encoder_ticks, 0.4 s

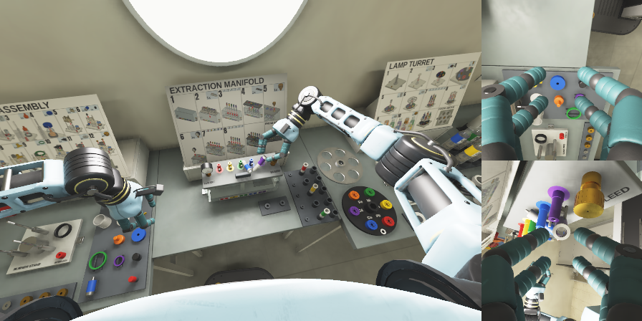R joints 63 33 -71 58 -64 90 -25, 496 -129 209, -38 63 -68, -75 -63 -17, 25, tips 18 -20 131, 19 21 131, -19 21 131, -19 -21 131. L joints 105 76 -124 140 -102 75 -108, 317 243 220, 0 0 -100, -99 -12 0, 32, tips 19 24 131, 19 -24 131, -19 -24 131, -19 23 131. Torso joints 829. Base. Head -5 55. Camera 126 -6 718, 57 -5 -82, -9 -100 0
2768,2423,1235,2713,1320,3067,1766,25,18,-20,131,19,21,131,-19,21,131,-19,-21,131,3247,2907,639,3637,882,2897,816,32,19,24,131,19,-24,131,-19,-24,131,-19,23,131,829,0,0,2048,1990,2675

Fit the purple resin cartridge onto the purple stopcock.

2752,2421,1232,2733,1315,3043,1773,25,18,-21,131,19,22,132,-19,21,131,-19,-21,131,3247,2907,639,3637,882,2897,816,32,19,24,131,19,-24,131,-19,-23,131,-19,24,131,829,0,0,2048,1988,2674
